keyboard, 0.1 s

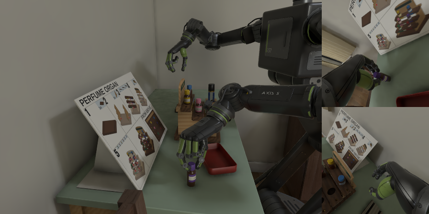R 74 153 1029, 4 98 -20, -97 0 -22, 32, tips 15 23 124, 24 70 126, 6 70 126, -10 40 66, -21 39 60. L 70 341 514, -12 95 -30, 94 21 28, 15, tips 15 -30 124, 24 -61 126, 6 -60 126, -10 -40 67, -21 -39 60. Base. Camera 1185, -1 31 95, 100 4 0

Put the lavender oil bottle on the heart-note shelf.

L> x15 index 0 -3 -1 middle 0 -4 -1 ring 0 0 -1
